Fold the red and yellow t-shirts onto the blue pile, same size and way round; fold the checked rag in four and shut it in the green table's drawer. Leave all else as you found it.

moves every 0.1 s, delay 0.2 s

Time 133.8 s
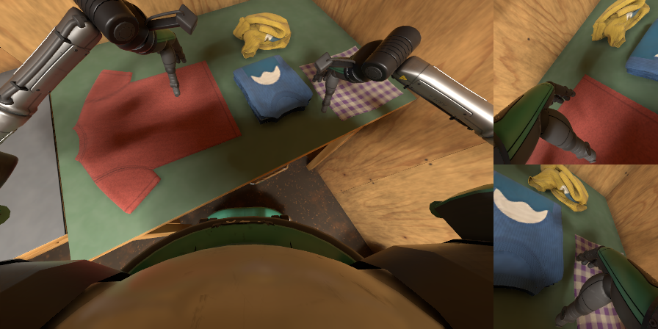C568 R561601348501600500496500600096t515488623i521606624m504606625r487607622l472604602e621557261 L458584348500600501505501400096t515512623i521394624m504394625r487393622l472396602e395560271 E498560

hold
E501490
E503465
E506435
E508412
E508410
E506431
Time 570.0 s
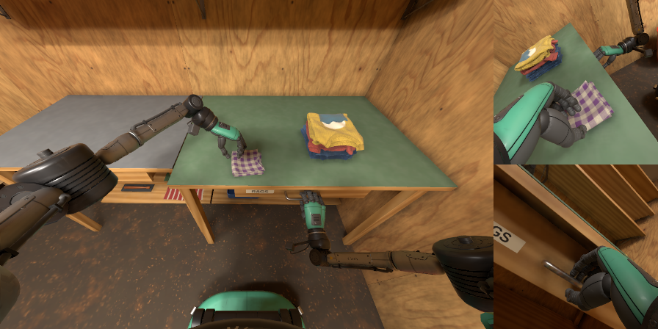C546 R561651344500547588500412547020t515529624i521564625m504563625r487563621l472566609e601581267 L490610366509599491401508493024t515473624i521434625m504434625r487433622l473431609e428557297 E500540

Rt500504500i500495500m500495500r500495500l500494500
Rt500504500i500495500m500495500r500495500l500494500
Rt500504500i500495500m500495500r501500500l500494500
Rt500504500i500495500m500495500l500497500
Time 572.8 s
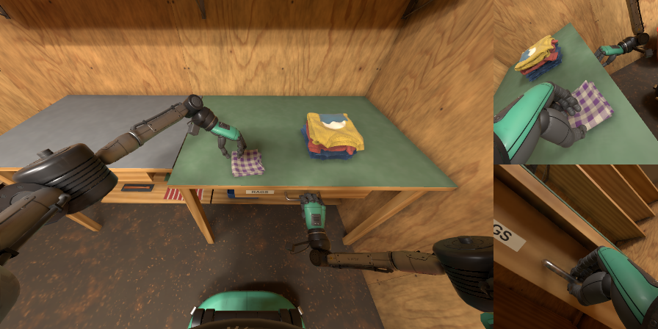C546 R561651343501547588499412547000t516539623i522552624m504551624r488555621l472555609e602581266 L490610366509599491401508493024t515473624i521434625m504434625r487433622l473431609e428557296 E500540

R500499487
R500499487
R499499486
R499499487
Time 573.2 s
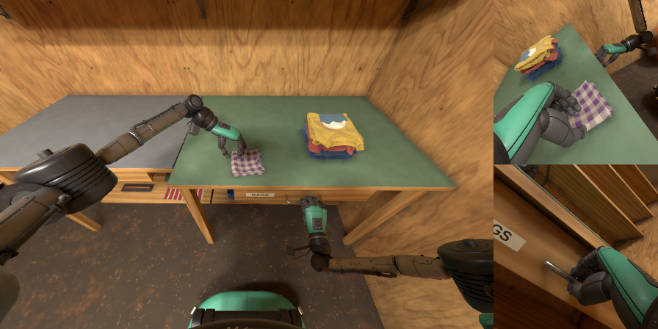C546 R561651339501547588499412547000t516539623i522552624m504551624r488555621l472555609e603581265 L490610366509599491401508493024t515473624i521434625m504434625r487433622l473431609e428557296 E500540

R499499488l502495499
R500499490
R500499492
R499499494
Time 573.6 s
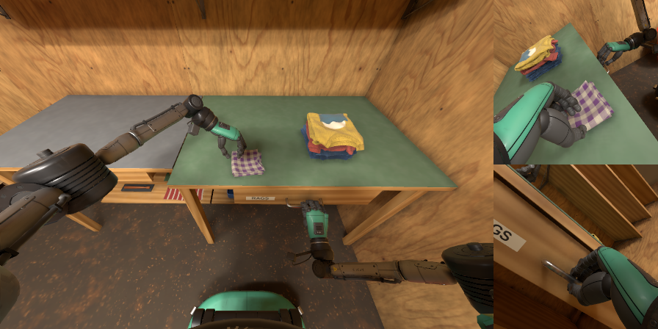C546 R561651335501547588499412547000t516539623i522552624m504551624r488555621l472555610e604581264 L490610366509599491401508493024t515473624i521434625m504434625r487433622l473431609e428557296 E500540

hold
hold
hold
R500499494
R500499491
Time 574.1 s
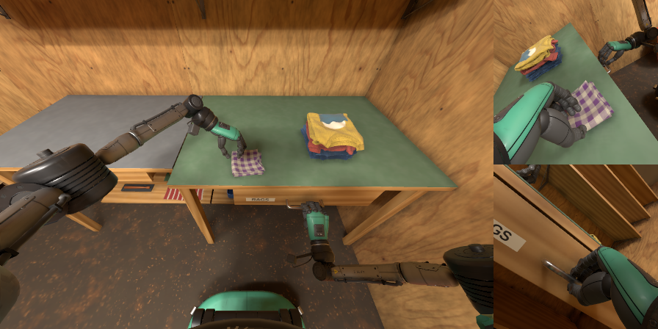C546 R561651334501547588499412547000t516539623i522552624m504551624r488555621l472555610e604581263 L490610366509599491401508493024t515473624i521434625m504434625r487433622l473431609e428557296 E500540

R499499486
R499499483e503499498
R499499481
R500499481
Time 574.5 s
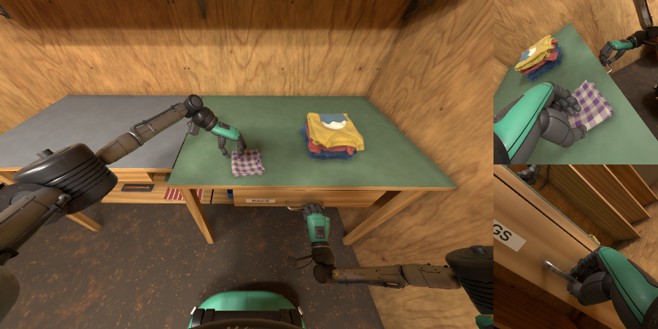C546 R561651332501547588499412547000t516539623i522552624m504551625r488555621l472555610e605581262 L490610366509599491401508493024t515473624i521434625m504434625r487433622l473431609e428557296 E500540

R500499479
R500499479
R500499479
R500499479
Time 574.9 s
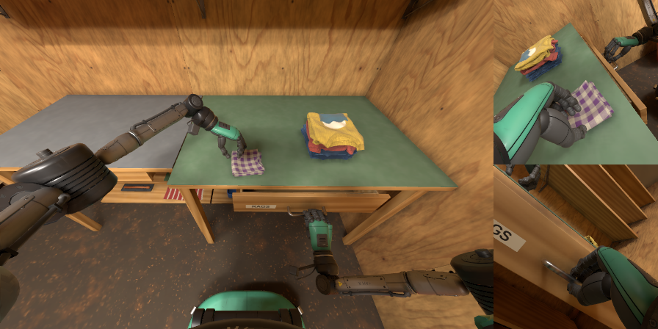C546 R561651325501547588499412547000t516539623i522552624m504551625r488555621l472555610e606581261 L490610366509599491401508493024t515473624i521434625m504434625r487433622l473431609e428557296 E500540

R500499479
R500499480
R500499479
R500499479
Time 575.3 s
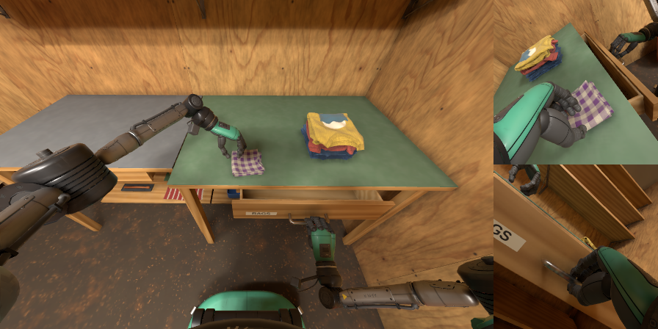C546 R561651317501547588499412547000t516539623i522552624m504551625r488555621l472555610e607581258 L490610366509599491401508493024t515473624i521434625m504434625r487433622l473431609e428557296 E500540

R500499479e503502488
R500499480e503502488
R500499479e503502489
R500499479i497488495m500495498l502494498e503502488
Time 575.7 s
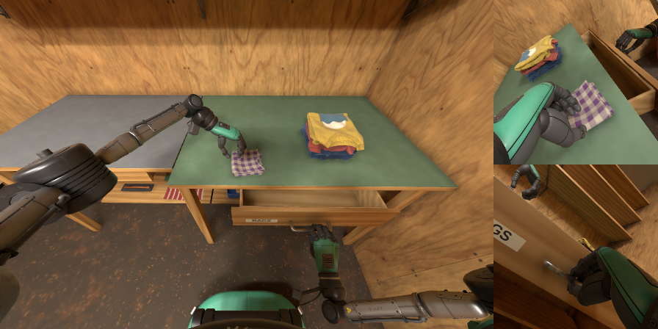C546 R561651310501547588499412547000t516539623i522552624m504551625r488555621l472555610e609582255 L490610366509599491401508493024t515473624i521434625m504434625r487433622l473431609e428557296 E500540

R500499479e504502486
R500499480e503502487
R501499481
R501499482
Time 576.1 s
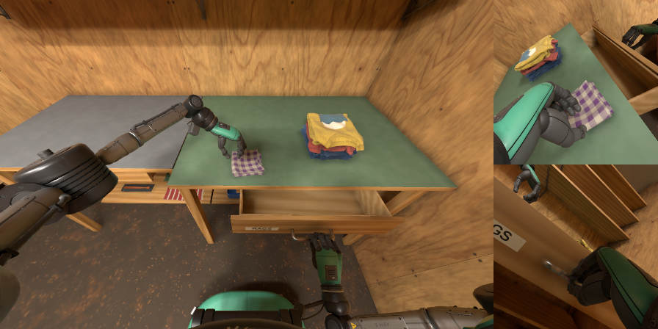C546 R561652303501547588499412547000t516539623i520552625m504551625r488556621l472555610e610583250 L490610366509599491401508493024t515473624i521434625m504434625r487433622l473431609e428557296 E500540

R501499485
R501499488
R501499492
hold
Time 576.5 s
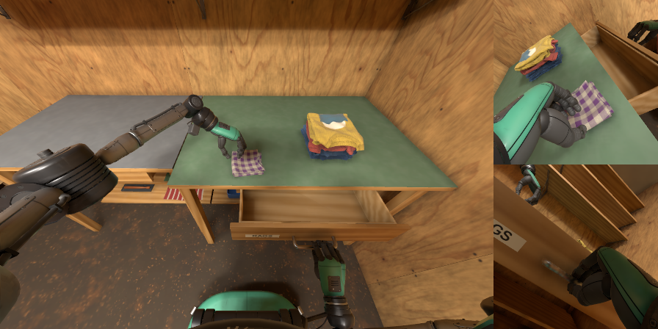C546 R561652297501547588499412547000t516539623i519552625m504551625r488555621l472555610e610583247 L490610366509599491401508493024t515473624i521434625m504434625r487433622l473431609e428557296 E500540

hold
Rt502526488i501489495m501495497l501494498
hold
R501499495 L500500499
R501499493 L500501499
R500499489e502501491 L500503499
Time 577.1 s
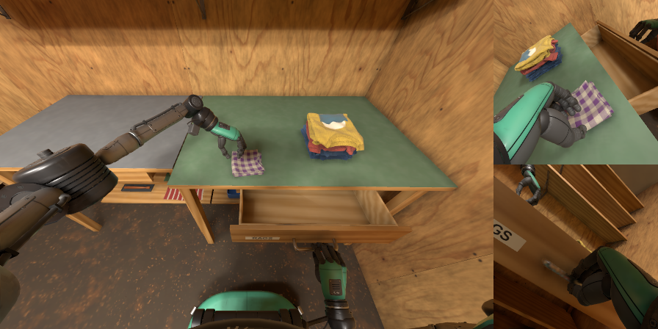C546 R561652296501547588499412547000t516539623i521552624m504551625r488555621l472554610e610583247 L490610366509599491401508493024t515473624i521434625m504434625r487433622l473431609e428557296 E500540

R500499487e502501488 L500504499
R501499486e502501488 L501504499
R501499485e502501490 L500504499
R501499485e502502490 L500505499
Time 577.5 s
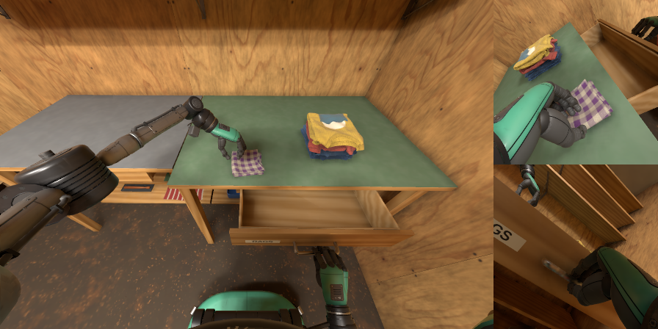C546 R561652292501547588499412548000t516539623i521552624m504551625r488555621l472554610e611584244 L490612366509599491401508493024t515473624i521434625m504434625r487433622l473431609e428558296 E500540

R500499484e501501489 L500505500
R500499485e501501489 L500504500
R501499484e501501489 L500504499
R501499484e501501489 L500505499
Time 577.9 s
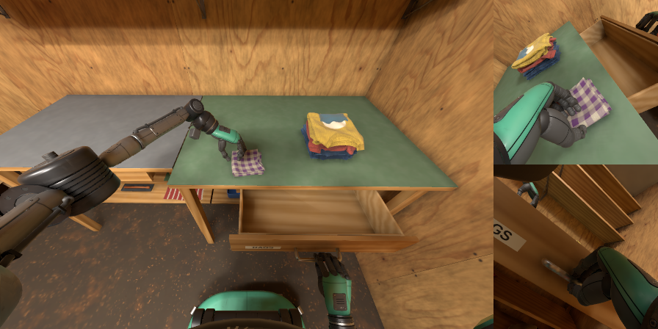C546 R561652287501548588498412548000t516539623i521552624m504551625r488555621l472554610e611584240 L490614366509599491401508493024t515473624i521434625m504434625r487433622l473431609e429559296 E500540

R500498485e501500489 L500504499
R501499486e500501490 L501504499
R501499487e500501490 L501504499
R500499488e500500491 L500503500
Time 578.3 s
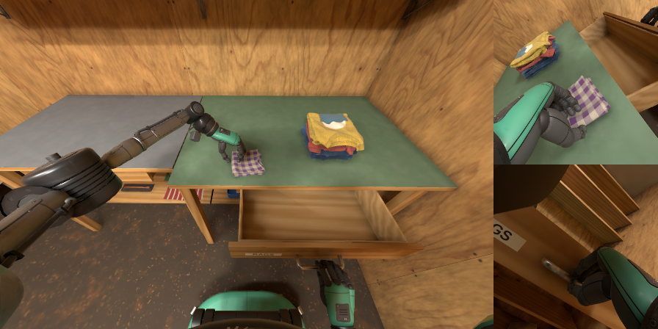C546 R561652282501548588498412548000t516539623i521552624m504551625r488555621l472554610e612584236 L490616366509599491401508493024t515473624i521434625m504434625r487433622l473431609e429559296 E500540

R501499490e500500492 L500502499
Re500500495
hold
hold
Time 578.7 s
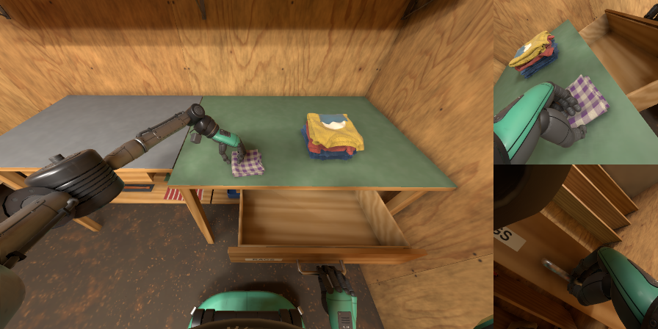C546 R561652279501547588498412547000t516539623i521552624m504551625r488555621l472554610e612585233 L490617366509599491401508493024t515473624i521434625m504434625r487433622l473431609e430560296 E500540

hold
L500500500
L500501500
L500502500
Rl500493498 L500503499
L500503499
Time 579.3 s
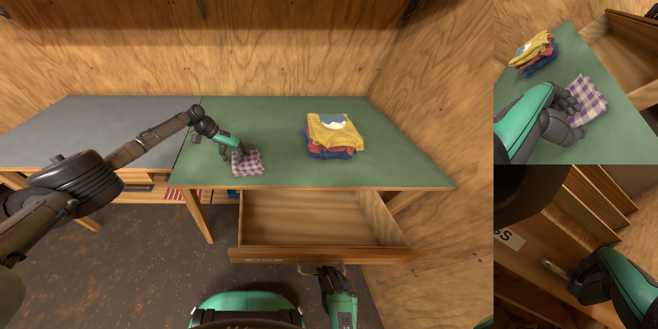C546 R561652279501547588498412547000t516539623i521552624m504550625r488555621l472554610e612585233 L490618366509599491401508493024t515473624i521434625m504434625r487433622l473431609e430560296 E500540

L500503500
L501503500
R501499498 L501503499
L500503499
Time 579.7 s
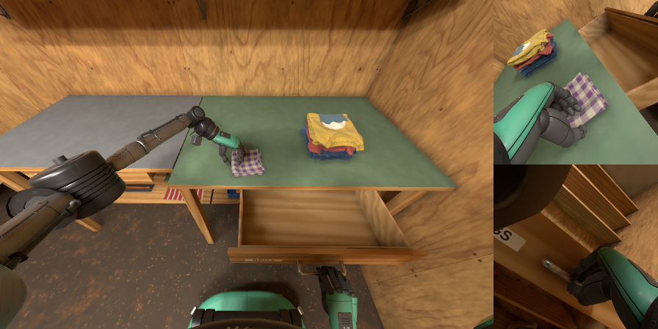C546 R561652279501547588498412547000t516539623i521552624m504550625r488555621l472554610e612585233 L490619366509599491401508493024t515473624i521434625m504434625r487433622l473431609e431560296 E500540

L500502500m500499500
hold
Rt501526488i499490496l501493498
L500502499t499500501m499498501
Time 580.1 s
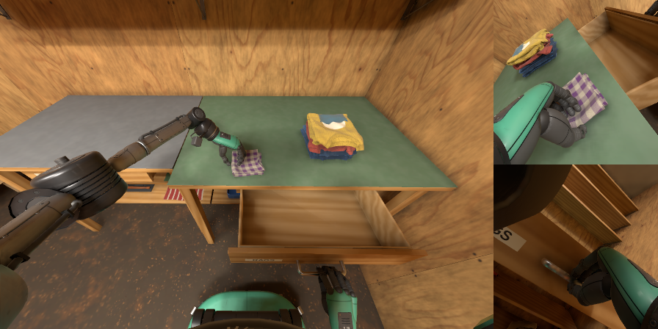C546 R561652279501547588498412547000t516539623i521552624m504550625r488555621l472554610e612585233 L490620366509599491401508493024t516473624i521434625m504434625r487433622l473431609e431561296 E500540

hold
R501499498
hold
Lt500497500i500501500m500502500r500503500l500503500
Lt500494499i500503500m500505500r500506500l500505500
Ll500505500
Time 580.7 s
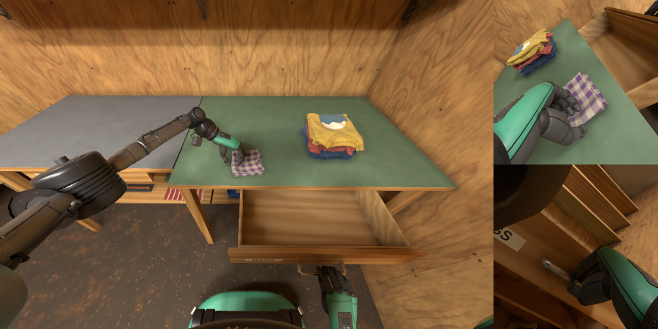C546 R561652279501547588498412547000t516539623i520552625m504550625r488555621l471554610e612585233 L490620366509599491401508493024t515473625i521434625m504433625r487433622l473431609e431561296 E500540

Lt500494500i500503501m500505500r500506500l500506500
Li500503500m500505500r500506500l500506500
Lt500496500i500505500r500506500l500506500
Rt500525488i500490496r500498499l502493497 Lt500494500i500506500m500505500r500506500l500506500
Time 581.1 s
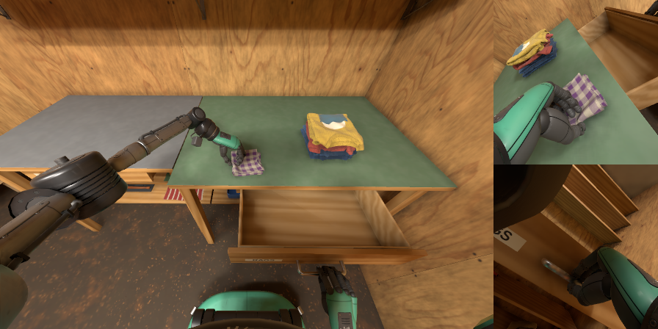C546 R561652279501547588498412547000t516539623i520552625m504550625r488555621l471554610e612585233 L490620366509599491401508493016t515468624i521437625m504437625r487439622l473437610e431561296 E500540

Lt500493499m500505500r500506500l500506500
Lt500493499i500505500r500506499l500506500
Lt500492499i500506500r500507499l500506500
Li500506499m501499500l500505499
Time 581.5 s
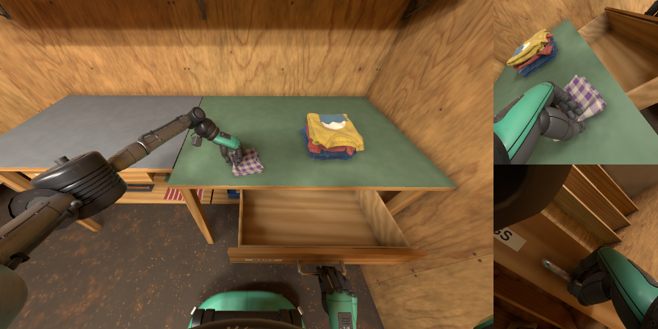C546 R561652279501547588498412547000t516539623i520552625m504550625r488555621l472554610e612585233 L490620366509599491401508493008t515465625i521442626m503442625r487446622l472444610e431561296 E500540

Lt499498499i500508499
Li500508498
hold
Lt501483495i499507497m500502499r500498500l500497500
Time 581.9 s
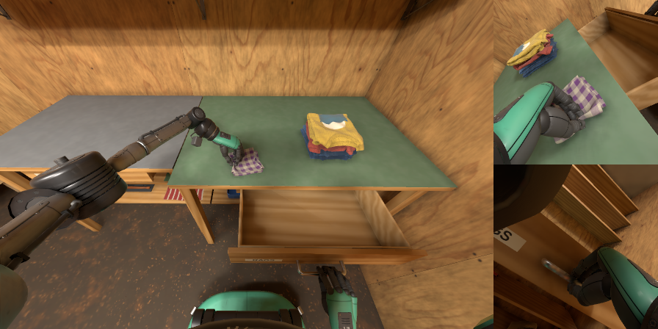C546 R561652279501547588498412547000t516539623i521552625m504550625r488555621l472554610e612585233 L490620366509599491401508493005t516464626i521446626m504442625r487453622l472451609e431561296 E500540

Lt502471489i498511495m500505498
Lt504463483i498515492m500508497
Lm500507497
hold
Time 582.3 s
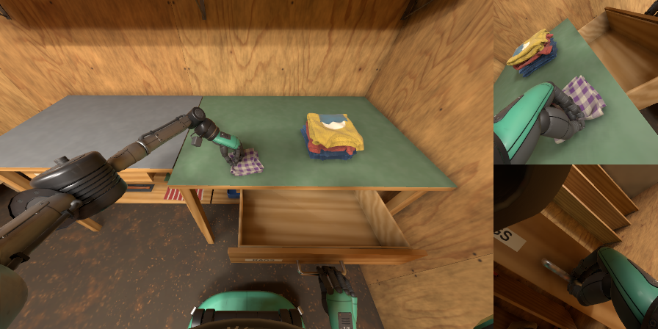C546 R561652279501547588498412547000t516539623i521552625m504550625r488555621l472554610e612585233 L490620366509599491401508493001t515462625i521448626m504443624r487451621l472449609e431561296 E500540

hold
hold
L500501500
L501498500
L501494500
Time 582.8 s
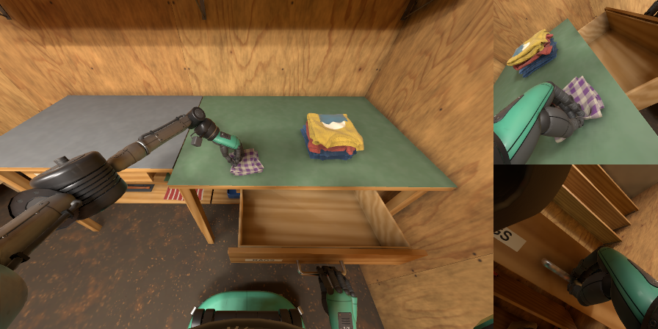C546 R561652279501547588498412547000t516539623i521552625m504550625r488555621l472554610e612585233 L490620366509599491401508493000t515459624i523447626m504445624r487451621l472448609e431561296 E500540

L502490500
L503487499t504470485
L504486499
L503486500l500501500
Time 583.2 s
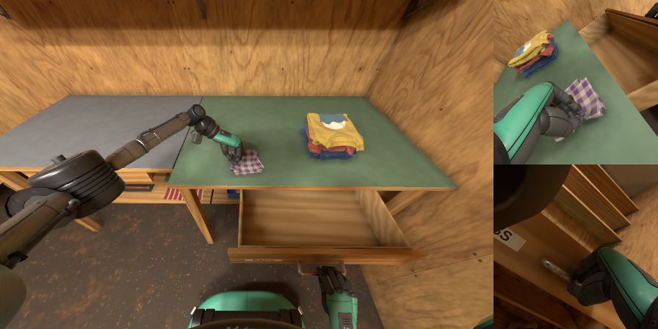C546 R561652278501547588498412547000t516538623i521552625m504550625r488555621l472554610e612585233 L490617366509599491401508493000t515456624i523447626m504445624r487451621l472448609e431560296 E500540

L504486500e497492503
L504486499
L505486499
L505486499
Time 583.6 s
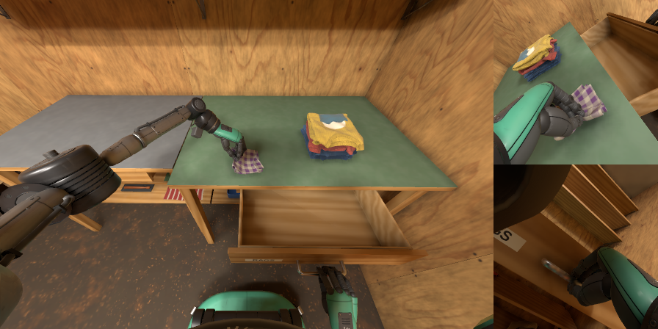C546 R561651278501547588498412547000t516539623i521552625m504550625r488555621l472554610e612584233 L492611366508599491401508493000t515456624i524446626m504445624r487451621l472449609e429558297 E500540

L505486499
L505487498
L505488498
L504491499
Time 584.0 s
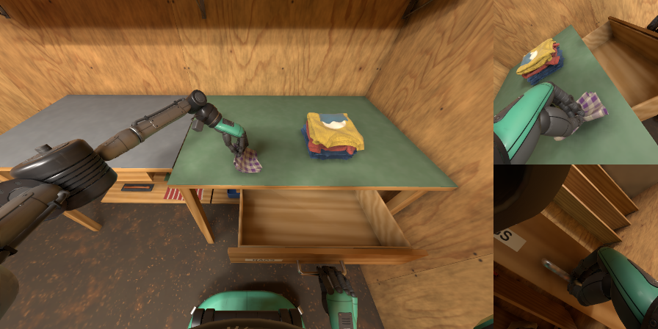C546 R561651278501547588498412547000t516539623i521552625m504550625r488555621l472554610e612584233 L494606366509599491401508493000t515456624i524446626m504445624r487451621l472449609e429555297 E500540

L503493500
L502496500
L501498499
Rt500525489i500491497m500496498l502492497
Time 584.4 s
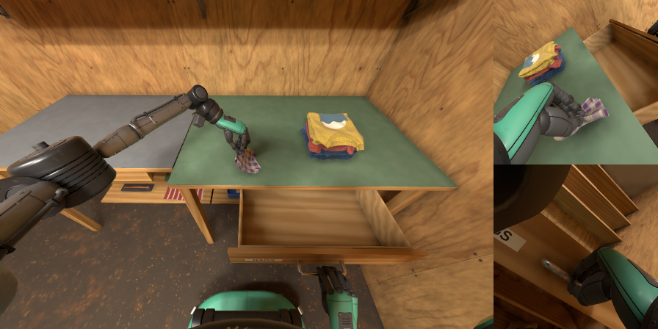C546 R561651278501547588498412547000t516539623i521552625m504550625r488555621l472554610e612584233 L495602365509599491401508493000t515456624i524446626m504445624r487451621l472449609e429554298 E500540

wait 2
L501497500
Ri499492496 L502494500500501501500
L504491499500502502500
L506489498500502503500
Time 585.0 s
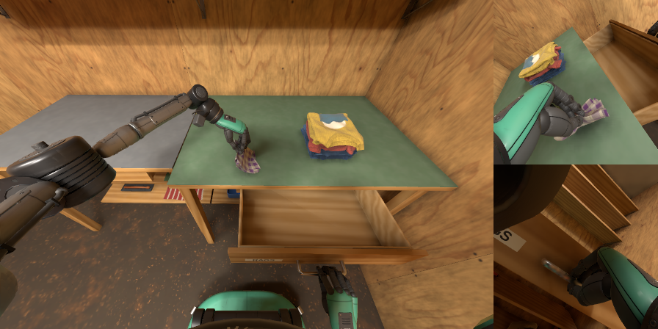C546 R561651278501547588498412547000t516538624i522552625m504550625r488555621l472553610e612584233 L495602365509599491401508493000t515456624i524446626m504445624r487451621l472449609e429554298 E500540

Rr500499500l503492497 L507488498500503503500
L507487497500503503500
L507488497500503504500
Rr500498499 L508488496500503504500
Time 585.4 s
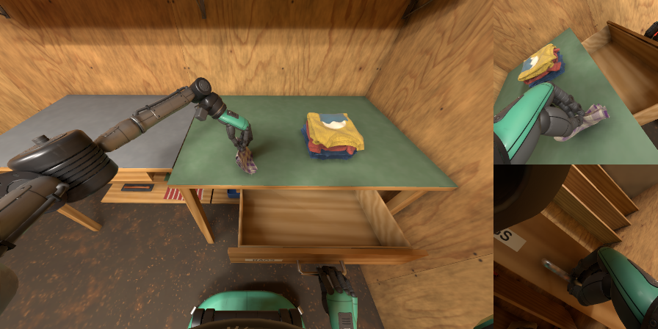C546 R561651278501547588498412547000t516538624i522552625m504550625r488555621l472553610e612584233 L497598365505599491400505496000t515456624i524446626m504445624r487451621l472449609e431551299 E500540

L509488496
L508489496
L508489495
L508490494
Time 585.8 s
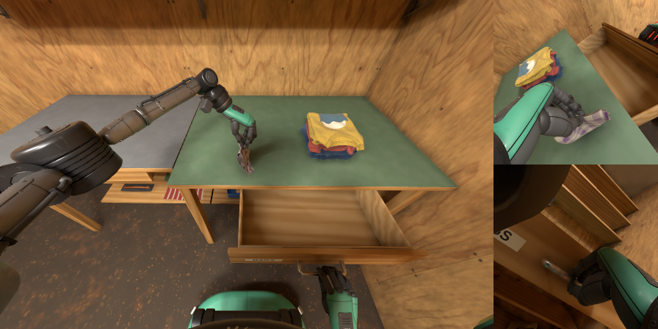C546 R561651278501547588498412547000t516538623i522552625m504550625r488555621l472553610e612584233 L500593364500600490400500500000t515456624i524446626m504445624r487451621l472449609e433548300 E500540

L508491493
L509491492
L509492492e498494500
L508493493
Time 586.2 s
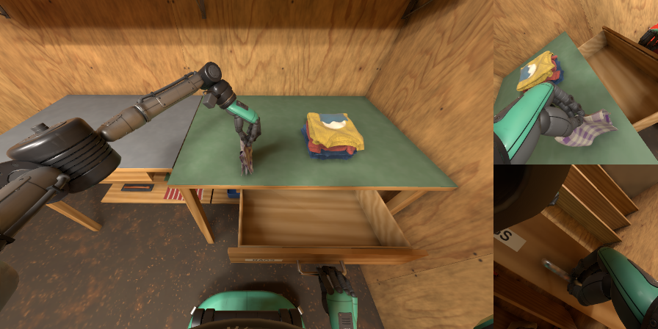C546 R561651278501547588498412547000t516538623i522552625m504550625r488555621l472553610e612584233 L503589362500600490400500500000t515456624i524446626m504445624r487451621l472449609e433547300 E500540

L506494494
L505496495
L503497497
hold
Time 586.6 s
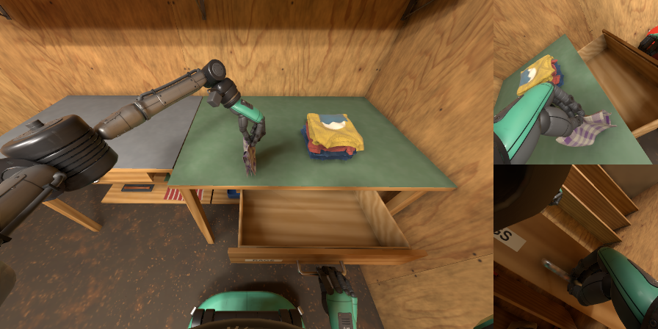C546 R561652279501547588498412547000t516538623i522552625m504550625r488555621l472553610e612585233 L507587359500600490400500500000t515456624i524446626m504445624r487451621l472449609e432546301 E500540

hold
hold
hold
hold
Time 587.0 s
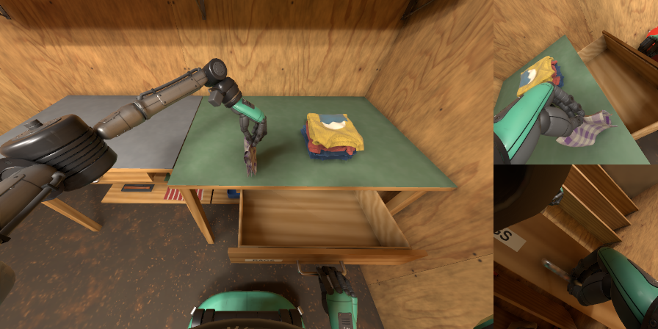C546 R561652278501547588498412547000t516538624i522552625m504550625r488555621l472553610e612585233 L507586358500600490400500500000t515456624i524446626m504445624r487451621l472449609e432546300 E500540

hold
hold
hold
hold
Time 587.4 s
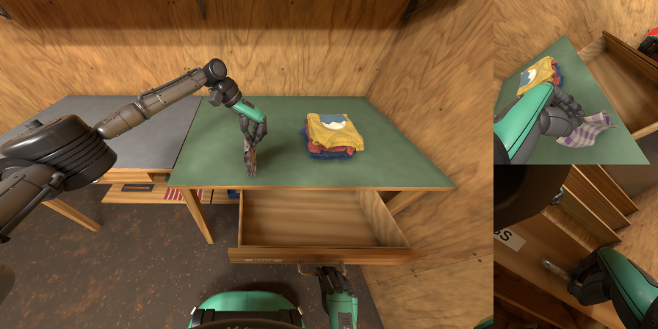C546 R561652278501547588498412547000t516538624i522552625m504550625r488555621l472553610e612585233 L507586358500600490400500500000t515456624i524446626m504445624r487451621l472449609e432546300 E500540

hold
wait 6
L503499496
L507499492
L510500488
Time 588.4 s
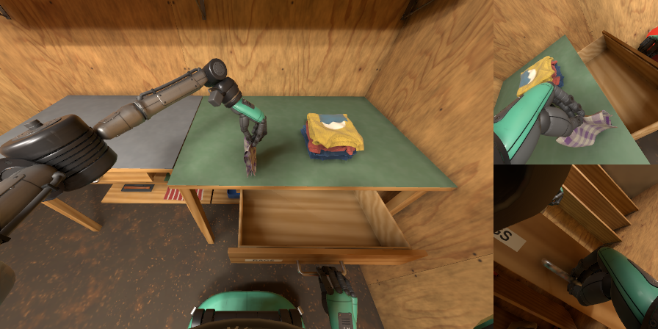C546 R561652278501547588498412547000t516538624i522552625m504550625r488555621l472553610e612585233 L507586358500600490400500500000t515456624i524446626m504445624r487451621l472449609e432546300 E500540

L513500486
L515500484
L516499482
L517499481
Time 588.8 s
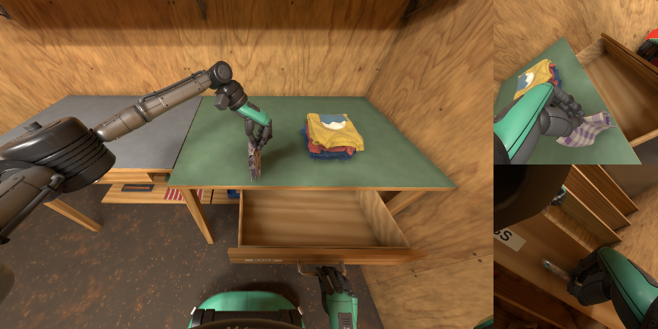C546 R561652278501547588498412547000t516538624i522552625m504550625r488555621l472553610e612585233 L512586353500600491400500500000t515456624i524446626m504445624r487451621l472449609e431547300 E500540

L517499482
L517500482
L517500482
L517499483
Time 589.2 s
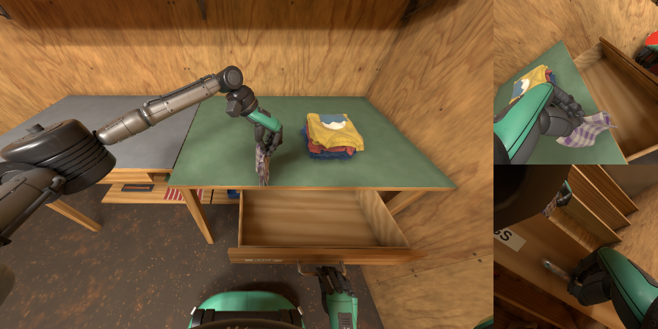C546 R561652278501547588498412547000t516538624i522552625m504550625r488555621l472553610e612585233 L519586346500600491400500500000t515456624i524446626m504445624r487451621l472449609e431547300 E500540

L518499483e504497502
L518499483
L518499483
L517499484
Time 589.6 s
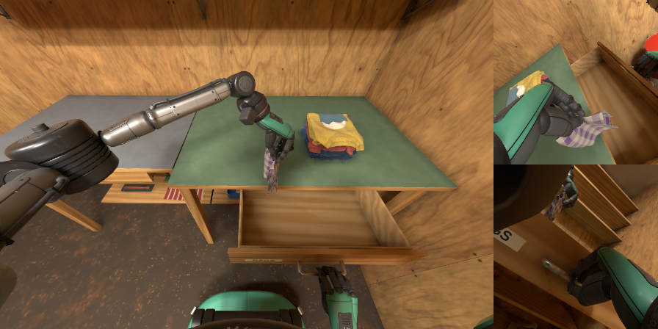C546 R561651278501547588498412547000t516538623i522552625m504550625r488555621l472553610e612584233 L526586339500600491400500500000t515456624i524446626m504445624r487451621l472449609e432547300 E500540

L517500484
L518501483
L519502482
L519503482
